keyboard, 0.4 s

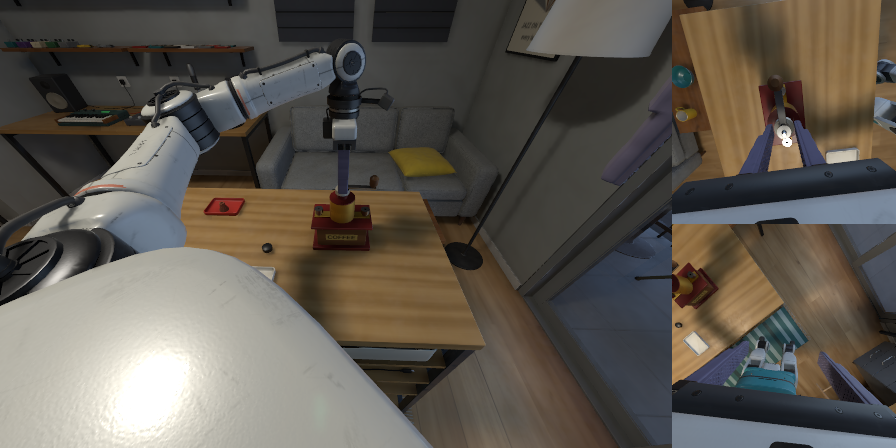R 247 71 92, 0 100 0, 68 0 -73, 128. L 17 310 501, 0 100 0, 0 0 -100, 38. Base. Head 47 42. Camera 506, 0 67 74, 100 0 0

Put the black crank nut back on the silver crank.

L> r33 s1
